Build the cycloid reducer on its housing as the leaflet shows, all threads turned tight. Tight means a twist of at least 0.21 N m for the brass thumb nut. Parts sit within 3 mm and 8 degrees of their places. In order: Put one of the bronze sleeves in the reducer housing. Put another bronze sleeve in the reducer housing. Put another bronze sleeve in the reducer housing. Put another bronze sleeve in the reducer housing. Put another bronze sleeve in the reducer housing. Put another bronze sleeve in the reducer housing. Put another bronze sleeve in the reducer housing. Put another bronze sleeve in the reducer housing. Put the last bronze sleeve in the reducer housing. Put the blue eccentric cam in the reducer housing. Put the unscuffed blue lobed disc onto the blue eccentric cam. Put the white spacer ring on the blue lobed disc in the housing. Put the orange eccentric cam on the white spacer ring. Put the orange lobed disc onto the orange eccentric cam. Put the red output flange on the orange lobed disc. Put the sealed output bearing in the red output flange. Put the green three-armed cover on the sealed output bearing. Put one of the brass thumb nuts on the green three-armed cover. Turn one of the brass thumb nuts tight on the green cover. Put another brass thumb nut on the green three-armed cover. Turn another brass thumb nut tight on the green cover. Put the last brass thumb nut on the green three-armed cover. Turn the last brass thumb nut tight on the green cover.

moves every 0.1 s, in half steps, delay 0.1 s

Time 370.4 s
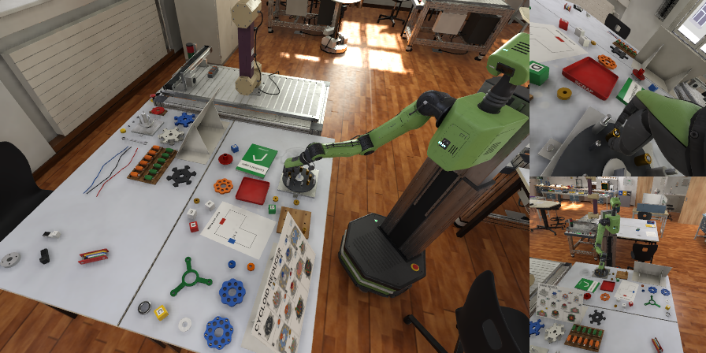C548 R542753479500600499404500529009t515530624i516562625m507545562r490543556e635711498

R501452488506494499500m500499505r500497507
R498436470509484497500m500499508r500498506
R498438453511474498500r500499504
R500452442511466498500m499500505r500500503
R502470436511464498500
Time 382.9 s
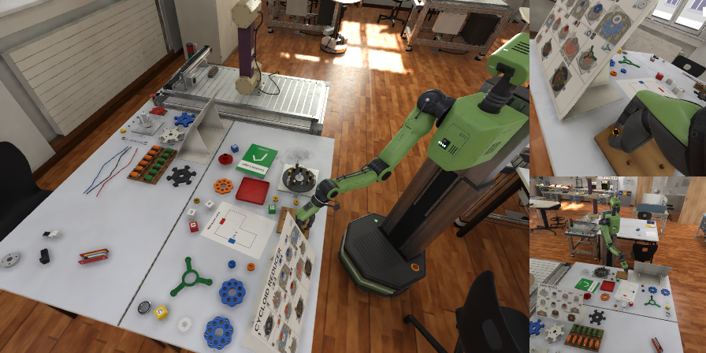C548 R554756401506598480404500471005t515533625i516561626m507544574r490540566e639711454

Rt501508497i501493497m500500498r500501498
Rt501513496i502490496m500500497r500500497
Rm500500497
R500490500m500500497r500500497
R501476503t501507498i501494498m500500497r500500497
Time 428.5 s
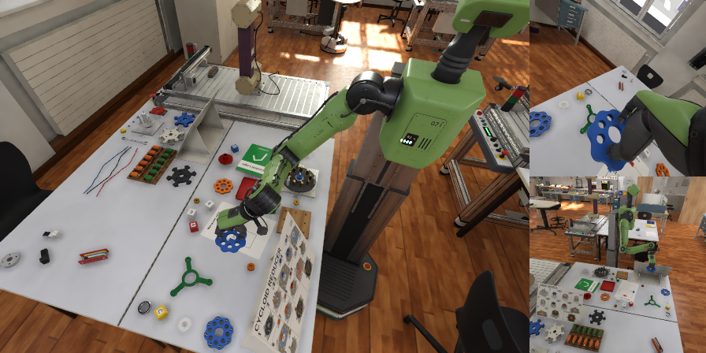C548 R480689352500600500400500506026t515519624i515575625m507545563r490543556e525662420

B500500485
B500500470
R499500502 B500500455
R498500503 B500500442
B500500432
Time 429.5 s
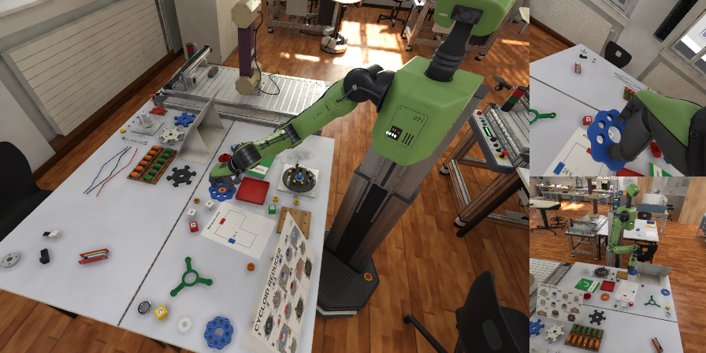C548 R466689407500600500409500541026t515519624i515575625m507545563r490543556e532662451

R500498500500500500500 B500500443
R501498498 B500500454
B500500469
B500500484
R499500497 B496500490
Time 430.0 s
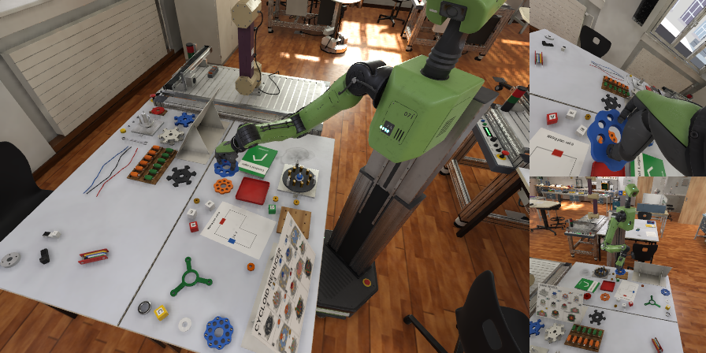C548 R467688433500600500417500555026t515519624i515575625m507545563r490543556e540662468

B487500482
B474501466
B461502450
R511494509 B452503439
B446503432
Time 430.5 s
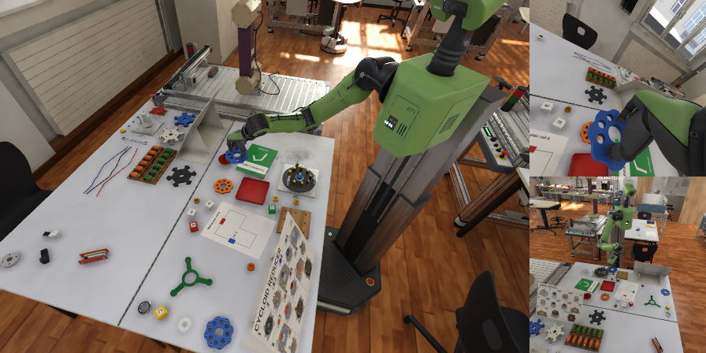C548 R480689457500600500424500565026t515519624i515575625m507545563r490543556e554662480

B444503429
B446503431
B451503435
B459502446
B469501460
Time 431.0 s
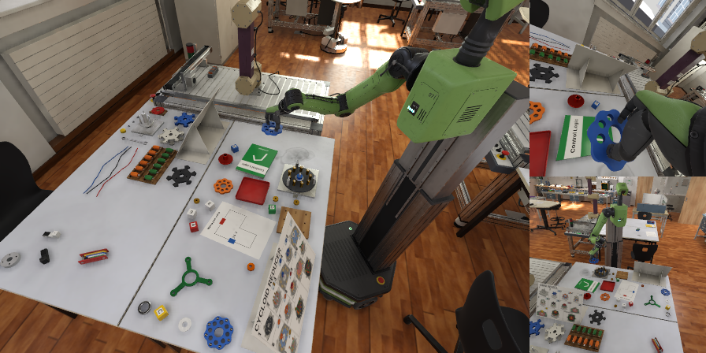C548 R519688503499600500441500581026t515519624i515575625m507545563r490543556e596662508

R495500497 B482501478
hold
R492502494
hold
hold
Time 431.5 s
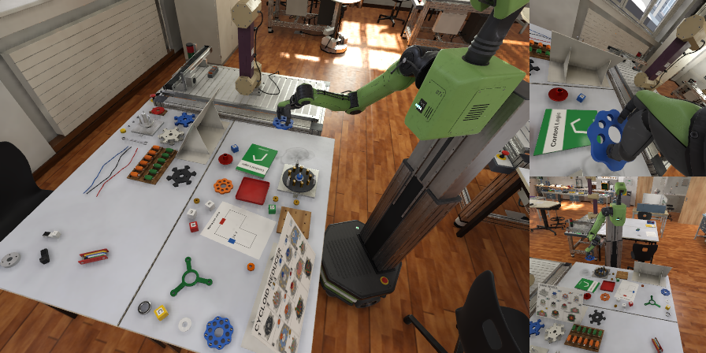C548 R528689511500600500446500584026t515519624i515575625m507545563r490543556e610662514

R503496502
hold
hold
hold
R498502499
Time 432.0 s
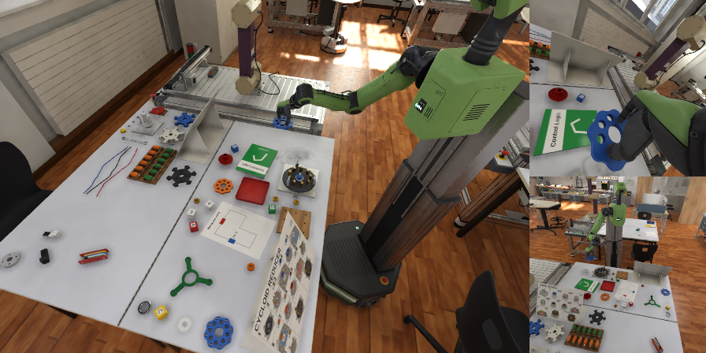C548 R529688512500600500446500584026t515519624i515575625m507545563r490543556e610662514

R502508501e500510500
R503520499e500522500
R501534498e500536500
R498544499e500542500
R498554499e503548499
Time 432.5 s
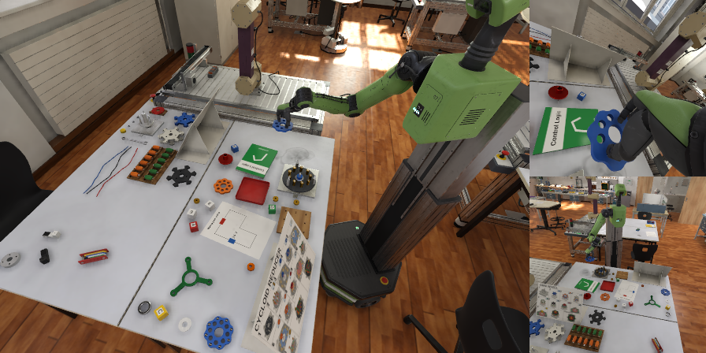C548 R529694512500600500446500584026t515519624i515575625m507545563r490543556e610666515

R501558498e504548498
R501552498e501548498
R501548498e500546500
R498546499e500546500
R500550500e500548500
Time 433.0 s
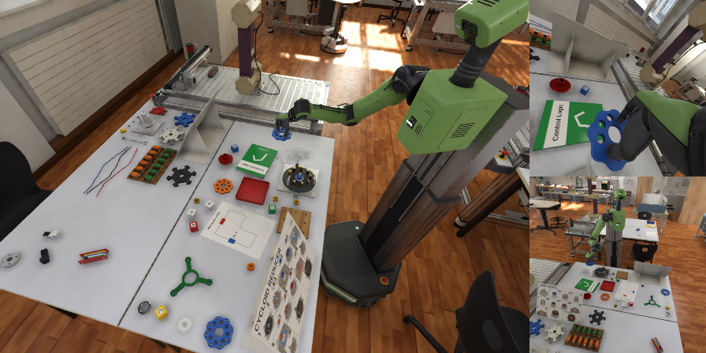C548 R529708512500600500446500584026t515519624i515575625m507545563r490543556e610679514

R500548500e500546500
R501548498e500546500
R499544497e498546499
R499546497e498546499
R499548497e500546500
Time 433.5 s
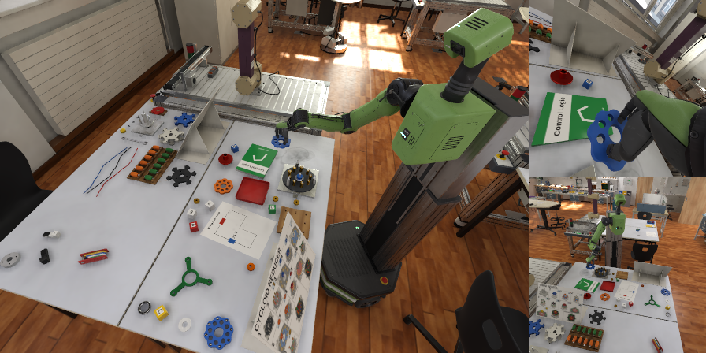C548 R529720512500600500446500584026t515519624i515575625m507545563r490543556e610691514

R501548498e500546500
R500546500e500546500
R500542500e497546501
R498534499e494542501
R499520497e497530501
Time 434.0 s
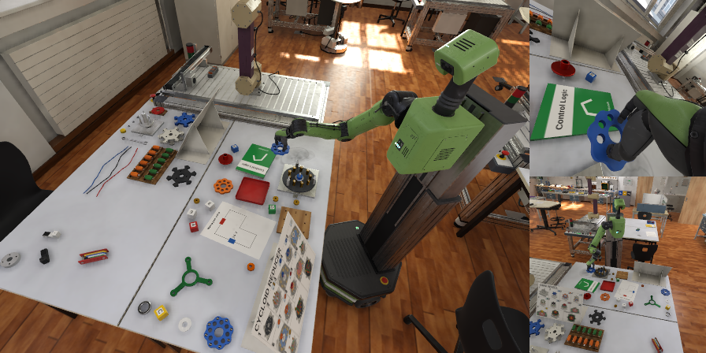C548 R529732512500600500446500584026t515519624i515575625m507545563r490543556e610704514

R500508500
R500500500t502514498r500501500
hold
hold
hold
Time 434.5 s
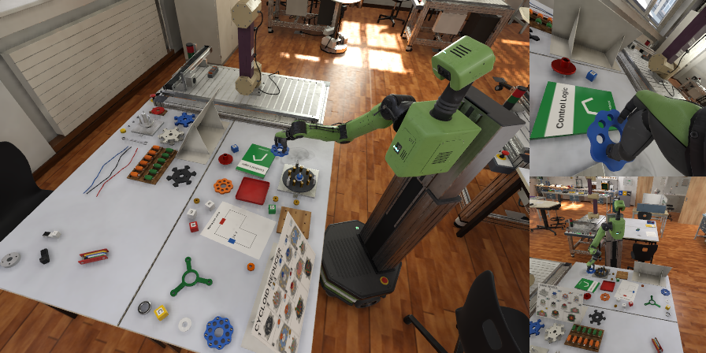C548 R529734512500600500446500584026t515518624i515575625m507545563r490543556e610707514

R518500481500490500500
R538498461500480500500
R554500444502470501500
R557502439500464500500
R557506439501460498500
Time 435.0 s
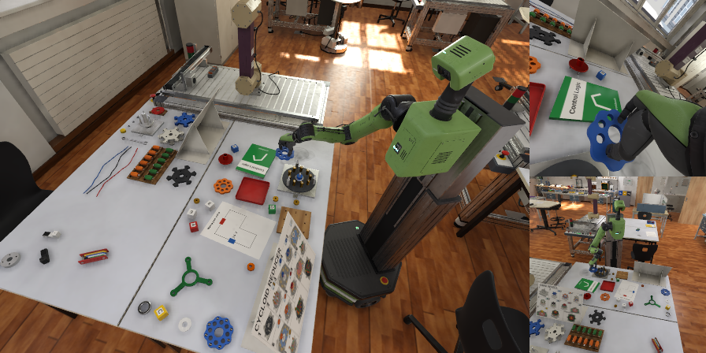C548 R536734504499600501434499575026t515518624i515575625m507545563r490543556e616709515

R553510442501460498500
R551514445500460500500
R550518447500462500500
R545524451500462500500
R541534453500462500500
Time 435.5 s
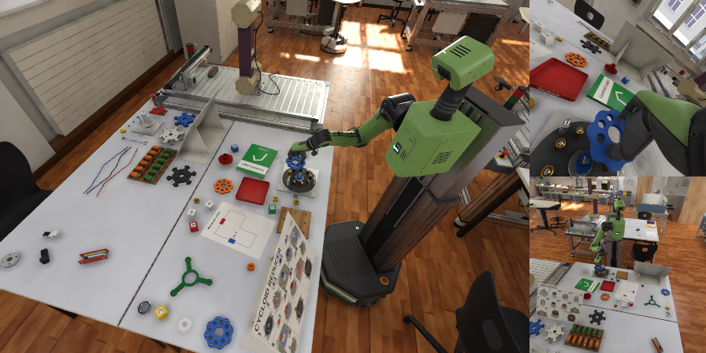C548 R550736490499600502412498547026t515518624i515575625m507545563r490543556e631713514

R532544463500466500500
R524548475500472500500t500515497
R513534487500484500500
hold
R499502497
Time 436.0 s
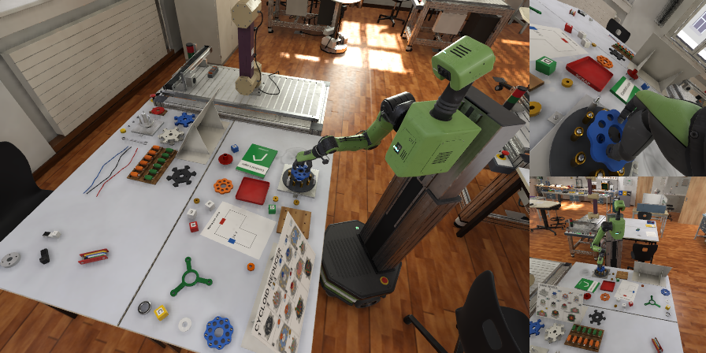C548 R556746484498600502403498525026t515519624i515575625m507545563r490543556e644714512

hold
hold
R498504499500498500500
R498508499
R498514499500498500500
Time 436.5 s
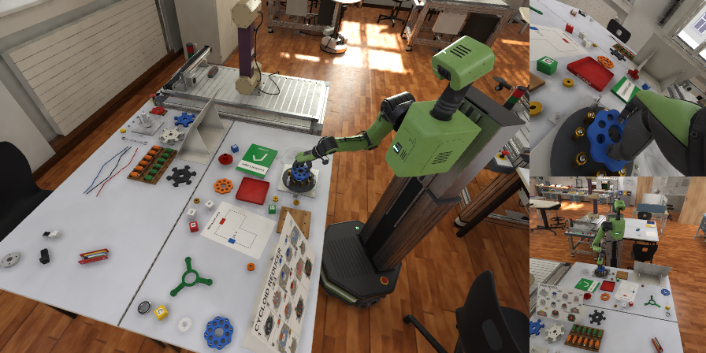C548 R556746484498600502403498525026t515519624i515575625m507545563r490543556e645714511

R500520500498498499500
R502522501
R502522501
R500522500498500499500
R500522500498500499500
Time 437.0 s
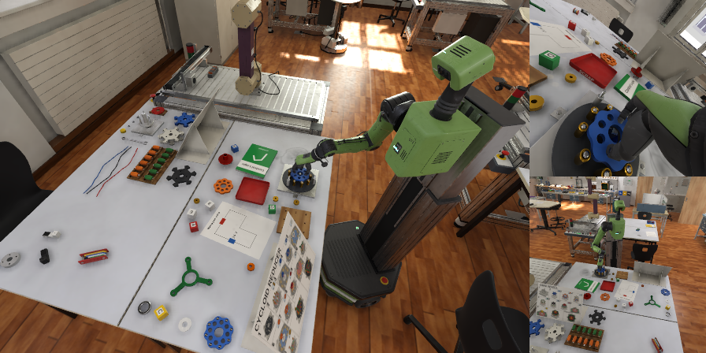C548 R556752484499600501403499524026t515519624i515575625m507545563r490543556e646714510

R499522497
R500522500498500499500
hold
R500504500
hold
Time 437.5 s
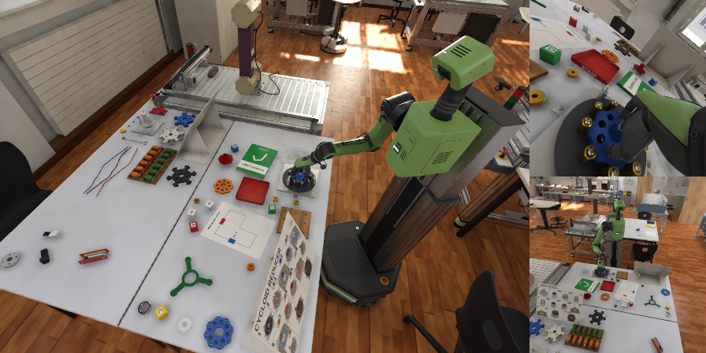C548 R556756483500600500403500524027t514518624i515575625m507545563r490543556e647715509

hold
R500502500t500507499i501493499
Rt501500500i501500500
R500496500t500499500i500502500
R500484500500502500500t500499500
R498470503500508500500
R491456511500514500500
R481450521500524500500t500499500i500499500m500499504r500498504
R470452535500532500500m500500506r500497506
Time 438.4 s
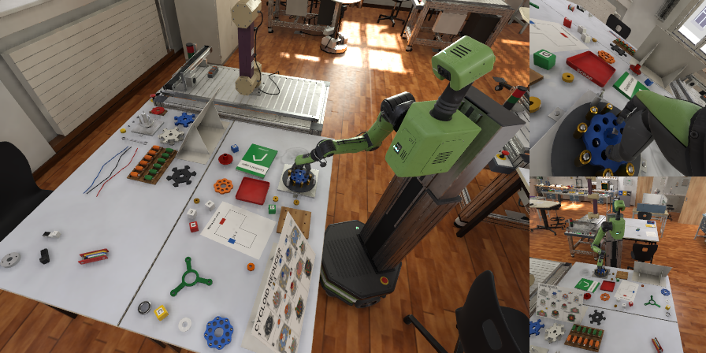C548 R555751484500600500404500529029t515517624i515577625m507545563r490543556e645715510

R463458545501538498500m500500506r500497507
R460464550501540498500i500501500m500500506r500499505
R459470552500542500500i500501500m500500505r500500504
R459474554500540500500m500499504
R460478553501538498500r500500502
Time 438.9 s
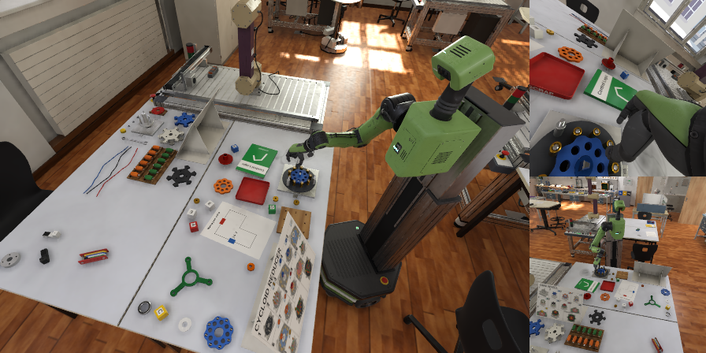C548 R546741495500600499419500558029t515516624i515577625m507544572r490540564e630713514

R462480549501536498500m500500501
R470484538500528500500
hold
R497496508
hold
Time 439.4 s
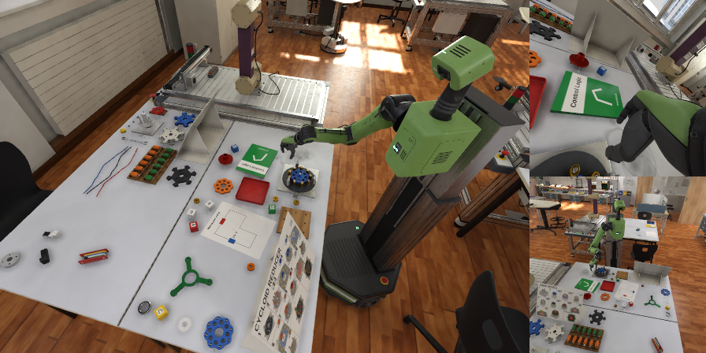C548 R538737505500600499437501577029t515516624i515577625m507544574r490540566e619710515

R502500501
hold
R500498500
R500492500500500500500e500492500
R500478500e500478500
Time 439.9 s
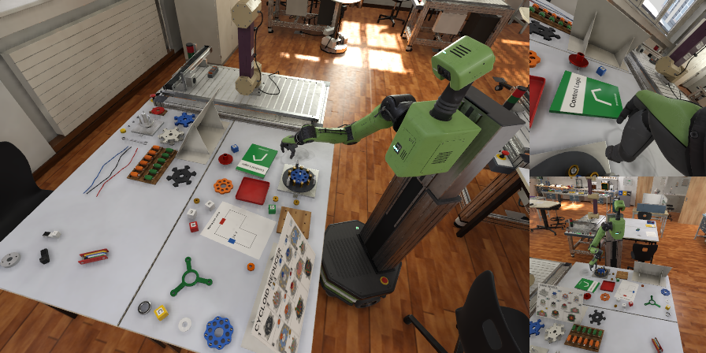C548 R538736505500600500437500577029t515516624i515577625m507544574r490540566e619710515

R500464500e500464500
R500450500e499456502
R500442500e496452502
R500444500e497452501
R500450500e499452502
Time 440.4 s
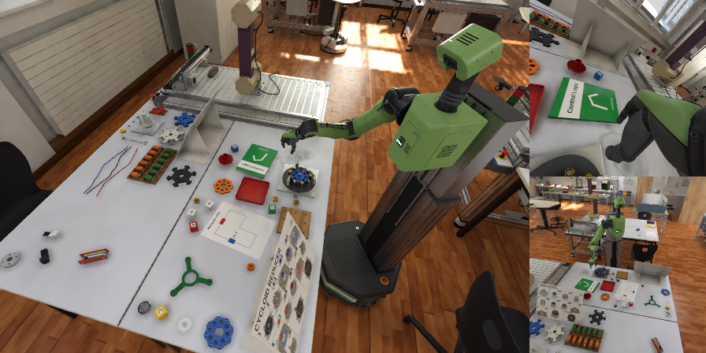C548 R538726505500600500437500577029t515516624i515577625m507544574r490540566e618701516

R502452501e500454500
R502452501e500454500
R500452500e500454500
R500454500e500454500
R500456500e502454501
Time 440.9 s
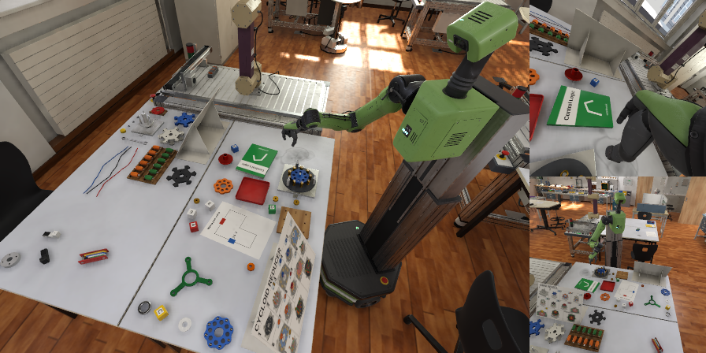C548 R538714505500600500437500577029t515516624i515577625m507544574r490540566e618688516

R500464500e506456499
R500478500e504470501
hold
hold
hold
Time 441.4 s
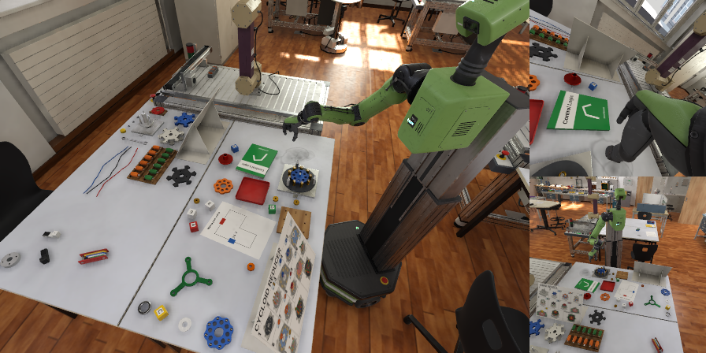C548 R538706505500600500437500577029t515516624i515577625m507544574r490540566e619679515

hold
hold
B500500503
B500500511
B500500525
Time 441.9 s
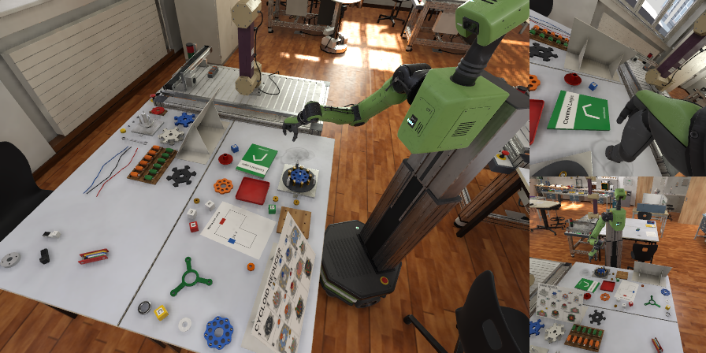C548 R538706505500600500436500577029t515516624i515577625m507544574r490540566e619680515

B500500539
B500500552
R499500497 B500500562
R499500497 B500500570
B500500576
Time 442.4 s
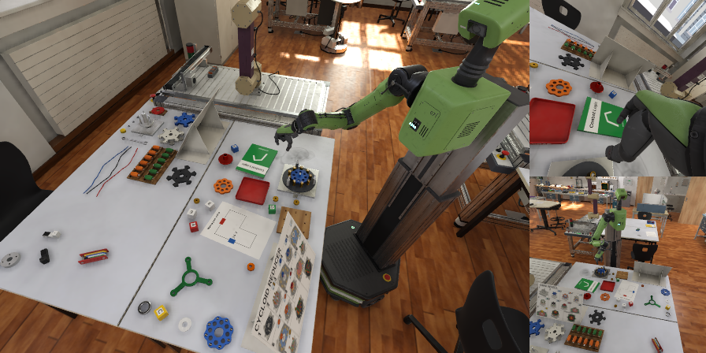C548 R527706483500600500424500565029t515516624i515577625m507544574r490540566e607680508

R499498497 B499500579
B499500579
B499500577
B499500572
R500500500 B499500563
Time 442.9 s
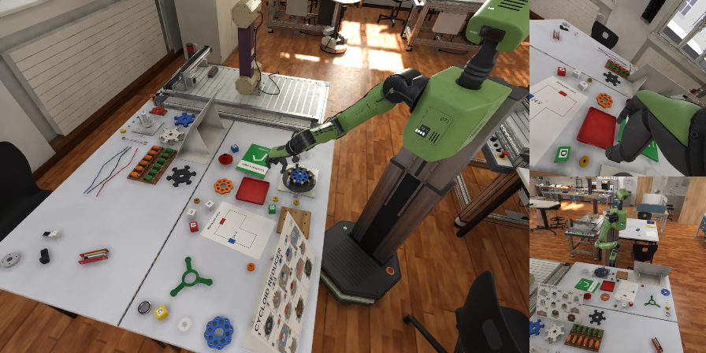C548 R519706443500600500409500542029t515516624i515577625m507544574r490540566e589680489

B499500554
B499500542
R502500501 B499500529
B500500515
R501500503 B503500505
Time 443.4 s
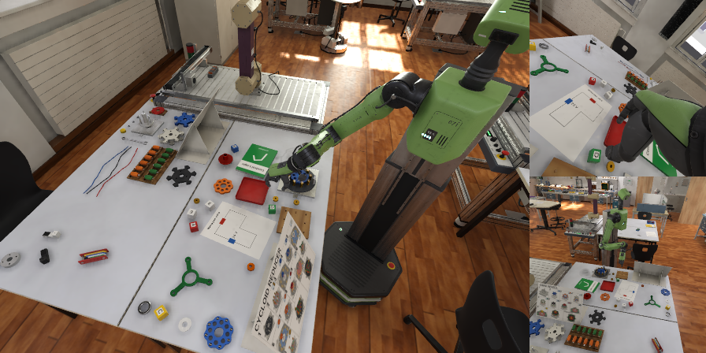C548 R519706421500600500404500527029t515516624i515577625m507544574r490540566e580680476

B510500502
B520500503
B530500504
B540500504
B548500507
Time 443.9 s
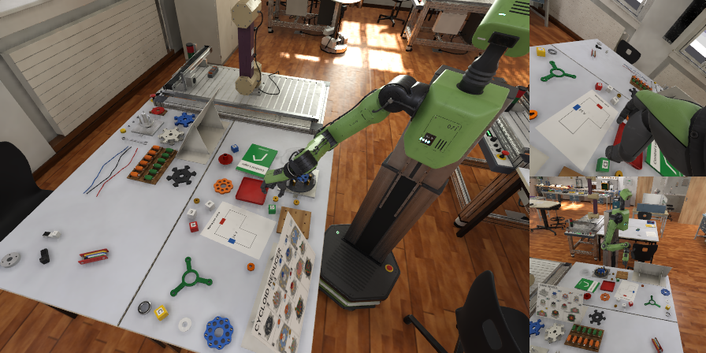C548 R514706410500600500403500524029t515516624i515577625m507544574r490540566e574680468

B556500511
B562500513
B568500515
B570500517
B572501519
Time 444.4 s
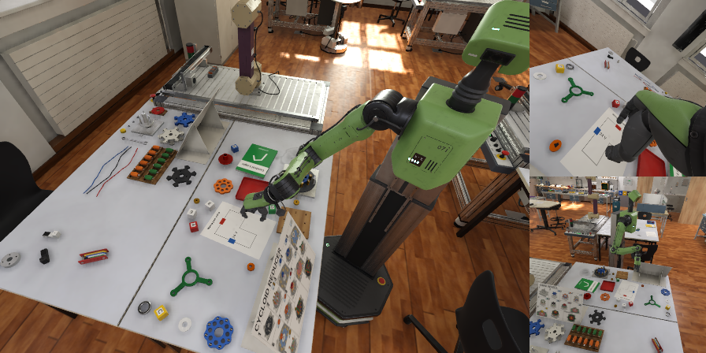C548 R495706379500600500402500519029t515516624i515577625m507544574r490540566e553680441

B572501520
B572501519
B569501518
B565501518
B560500517
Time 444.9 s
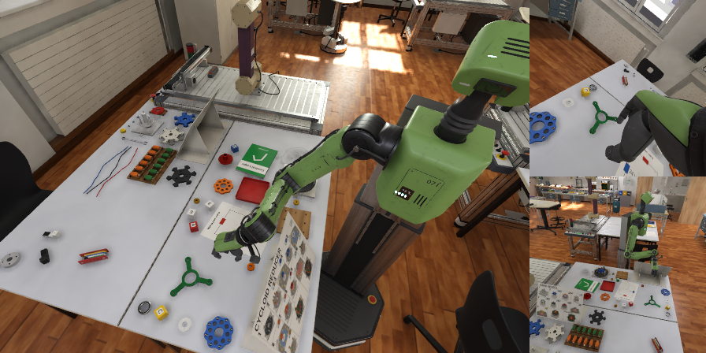C548 R475706339500600500401500512029t515516624i515577625m507544574r490540566e529680406

B554500515
B545500514
B536500512
B528500508
B518500505
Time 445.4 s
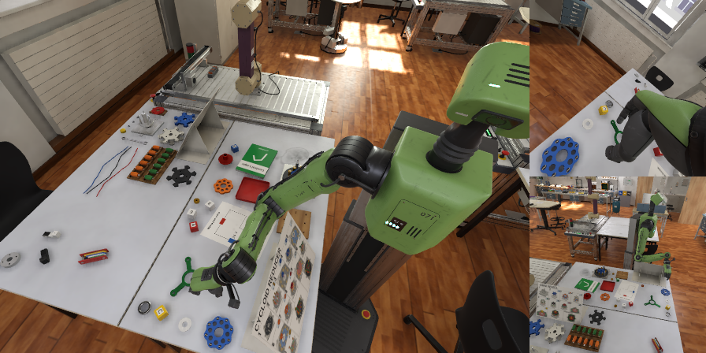C548 R463706312500600500400500508029t515516624i515577625m507544574r490540566e513680379

hold
hold
hold
hold
hold
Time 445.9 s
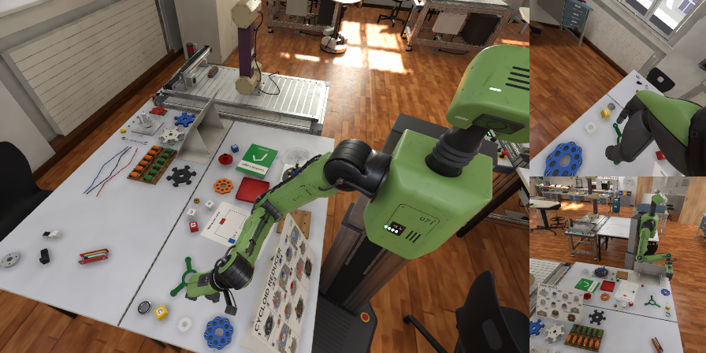C548 R462706310500600500400500507029t515516624i515577625m507544574r490540566e511680375

hold
hold
hold
hold
Rt500497501i500504501
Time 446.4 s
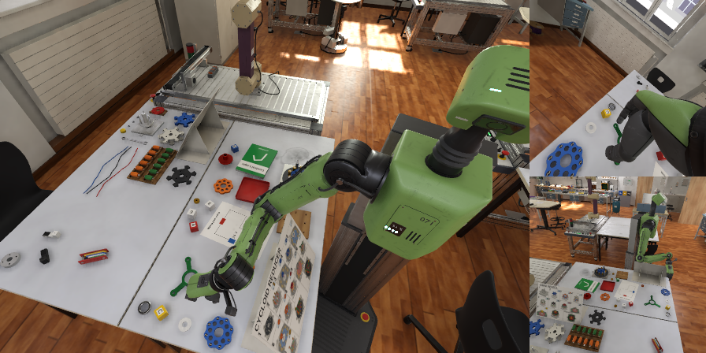C548 R462706309500600500400500507029t515516624i515577625m507544574r490540566e511680375

Rt500489501i500513501
Rt500479500i500522500
Rt501476498i501523498
Rt501481497i501516497
hold
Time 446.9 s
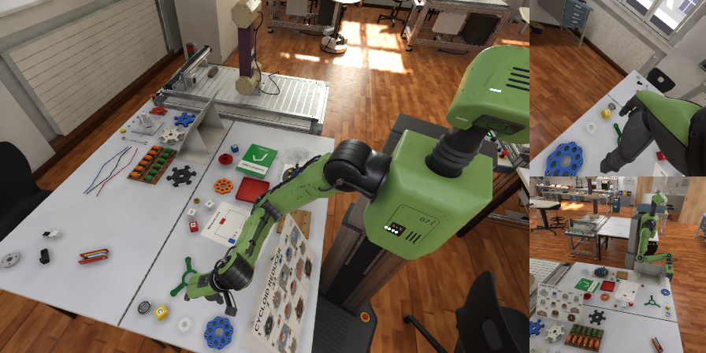C548 R462706309500600500400500507064t515494624i515602625m507544574r490540566e511680375

Rt500496499
hold
R500500500t500506502i500498501
R491516499500498500500t500516501i499490500
R481536497500496500500t500517498i499489500
R466562494500492500500t500513496i500490496
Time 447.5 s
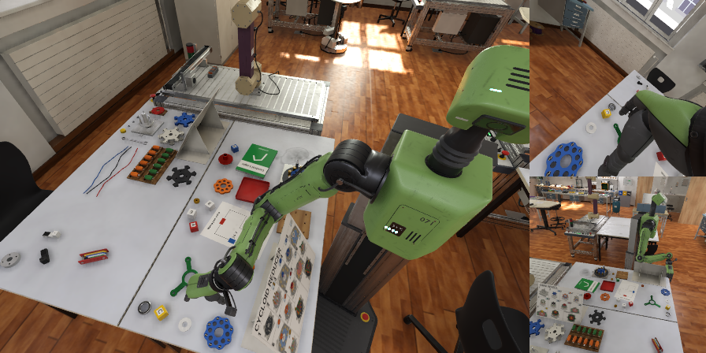C548 R462707309500600500400500507063t515493624i515598626m507544574r490540566e511680375

R454580493500488500500t500509491i500490488
R448590495500484500500t500504494i500493490
R447592493499484502500t500503494i500496492
R450592493499484502500t500504495i500499499
R450594493499484502500t500505498i500496500m500500499r500500499
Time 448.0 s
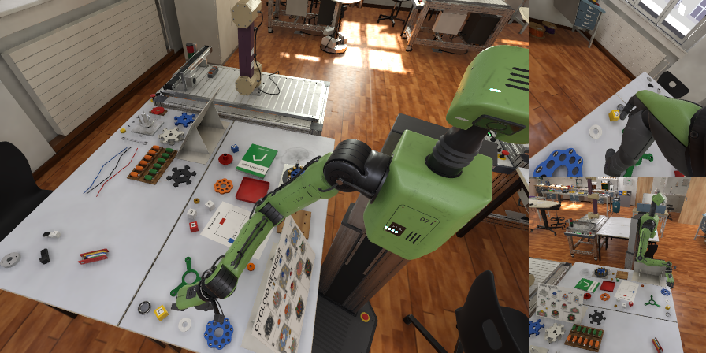C548 R451727307501600501400501496039t515510616i515582615m507544574r490540566e512681373

R451594494499484502500t500503495i500498496m500500501r500499500
R451594494499484502500t500502500i500497499m499500500r500500499
R460582495499486502500t500505500i501495499m500500497r500500498
R472566498499490502500t500499500i500501500m499500500r500500501
R486538500499494502500t500502499i500498498m501500500r500500501
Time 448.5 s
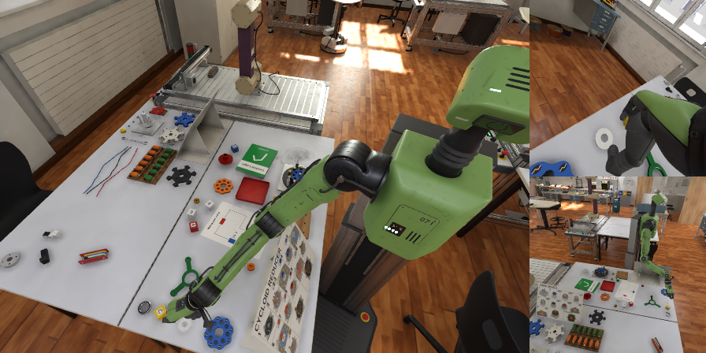C548 R439751305501600501402501482031t515515612i515578613m506544573r490540565e512682362

Rt500504498i500496497m500500498r500501498
R497500501t500507499i501493498r500500497
Rt500497498i500504499m500500502r500500501
hold
Rm500500503
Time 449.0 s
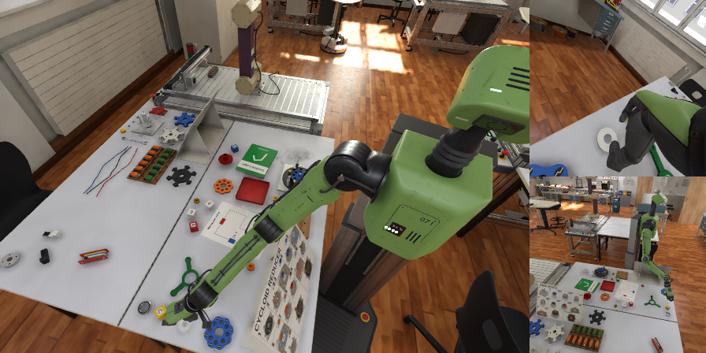C548 R437756305500600500402500480024t515520610i516573610m506544571r490540563e511682359

hold
hold
R499498502
hold
hold
hold
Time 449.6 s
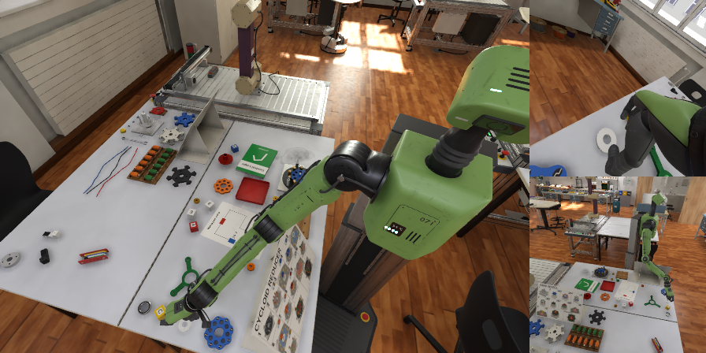C548 R437756305500600500402500480033t515514609i516580610m506544574r490540566e511682359

R503526499500494500500
R503550499500490500500
R503556499500490500500
R498542499500492500500
R500526500
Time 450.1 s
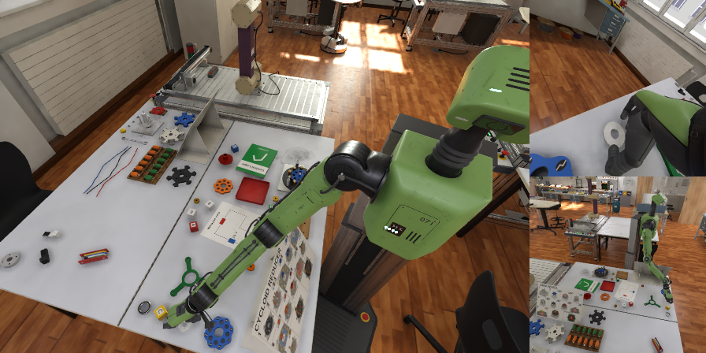C548 R437765305500600500403500474033t515514609i516580610m506544574r490540566e511682355

hold
hold
R502504501t501504498i501496498
Rt501505497i501495497
R502504501i501495498
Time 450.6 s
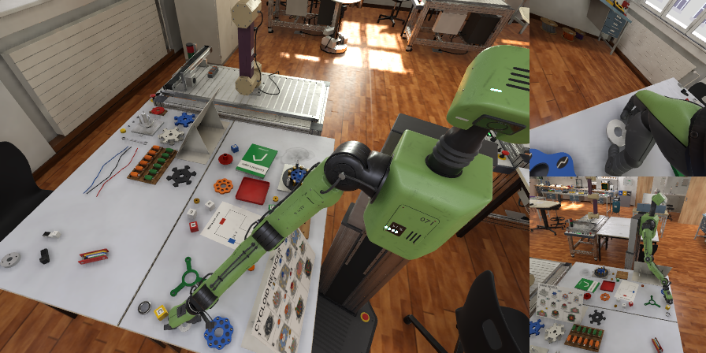C548 R437767305500600500404500473031t516515608i516579609m506544574r490540566e510681352

Rt500503499i500496500
Rt500505500i500495500
Rt500501500i500499500
Rt500503500i500497499m500500498r500500498
Rt501504499m500500497r500500497
Ri501496499m500500497
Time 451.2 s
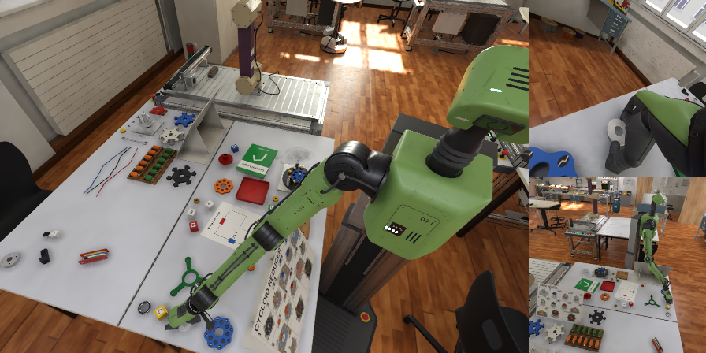C548 R437767305500600500404500473026t516519607i516575608m506544574r490540566e510681352

Rm500500497r500500497
Rt500504499m500500497r500500497
Rm500500497
R500500500m500500497r500500497
R500494500
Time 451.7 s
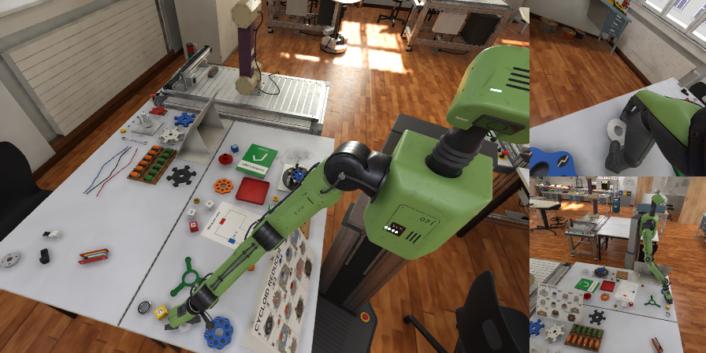C548 R437767305500600500404500473025t516519607i517574607m506544568r490540561e510681352

R500486500500502500500m500500497r500501498
R500480500
R502478501500504500500
R511468505500506500500m500501499r500501499
R523454513500508500500
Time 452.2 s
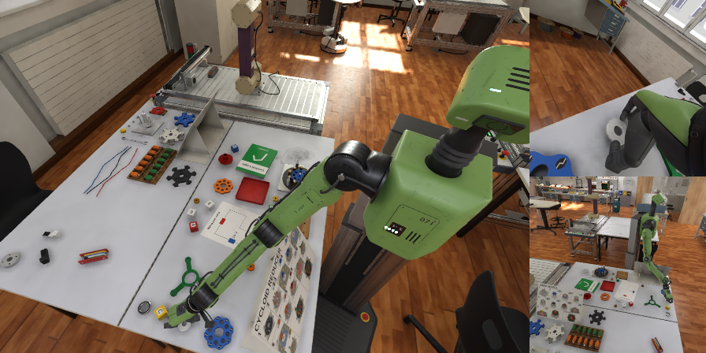C548 R437763306500600500403500475025t516519607i517574608m506544565r490541559e511682355

R540438527500510500500
R556424535500512500500
R566418539500514500500
R567422537500516500500
R556434532500514500500
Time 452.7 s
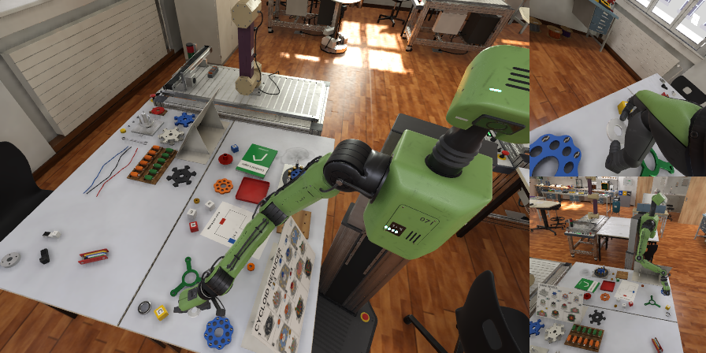C548 R449745314500600500401500485025t516519607i517574608m506545565r490542558e516682375

R544450524501512498500
R526474512501508498500
R511492502
hold
hold
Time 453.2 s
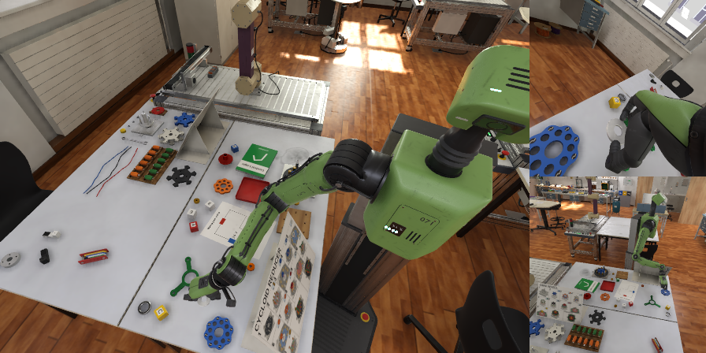C548 R457736318500600500400500493025t516519607i517574608m506545565r490542558e517680386

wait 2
B500500498
B500500493
B500500486
B500500477
R501500503 B500500469
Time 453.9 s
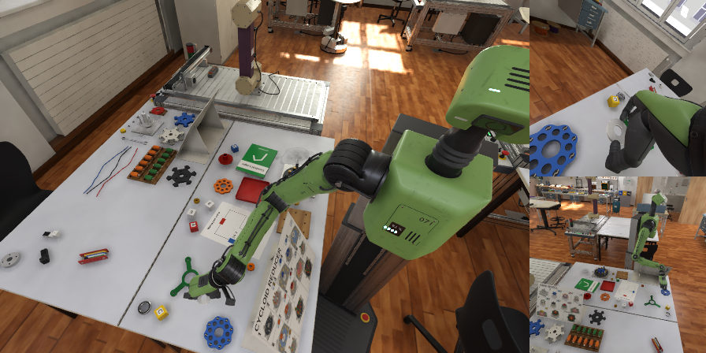C548 R456736320500600500400500494025t516519607i517574608m506545565r490542558e518680387

B500500462
B500500455
B500500449
B500500442
R501500503 B500500437
